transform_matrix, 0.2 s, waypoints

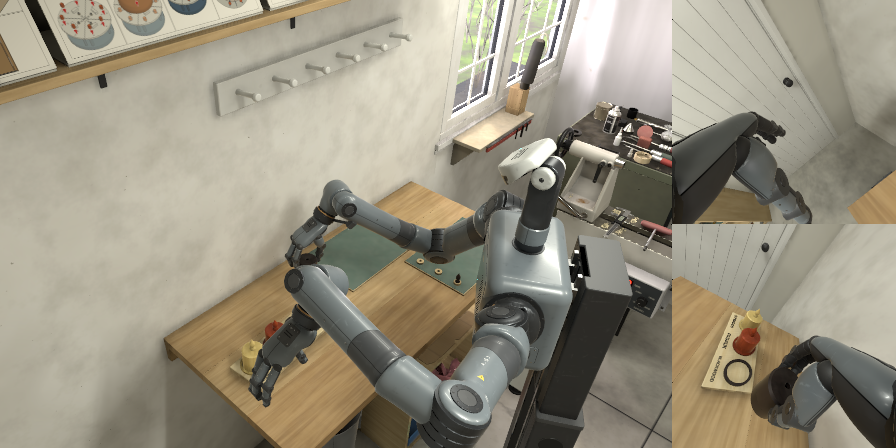R 601 -183 1074, 0 0 -100, 74 67 0, 51, tips 14 13 123, 27 80 125, 6 80 125, -14 43 56. L 507 339 1230, 0 -1 -100, -56 -83 0, 96, tips 17 13 122, 29 -106 123, 6 -107 125, -18 -107 121. Camera 236 1042 2169, 18 -78 -60, -97 -24 2
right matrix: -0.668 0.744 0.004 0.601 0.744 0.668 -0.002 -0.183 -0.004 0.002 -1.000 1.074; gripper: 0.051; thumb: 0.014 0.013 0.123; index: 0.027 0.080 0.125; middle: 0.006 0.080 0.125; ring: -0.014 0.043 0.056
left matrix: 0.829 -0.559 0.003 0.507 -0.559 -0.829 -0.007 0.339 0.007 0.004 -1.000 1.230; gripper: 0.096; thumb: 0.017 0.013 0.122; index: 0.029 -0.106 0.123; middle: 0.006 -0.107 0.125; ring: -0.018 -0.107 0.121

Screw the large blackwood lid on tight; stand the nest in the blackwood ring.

right matrix: -0.899 0.439 0.006 0.607 0.439 0.898 0.008 -0.119 -0.002 0.010 -1.000 1.065; gripper: 0.036; thumb: 0.019 0.052 0.113; index: 0.026 0.060 0.121; middle: 0.006 0.061 0.119; ring: -0.013 0.042 0.056
left matrix: 0.829 -0.559 0.003 0.507 -0.559 -0.829 -0.008 0.339 0.007 0.005 -1.000 1.230
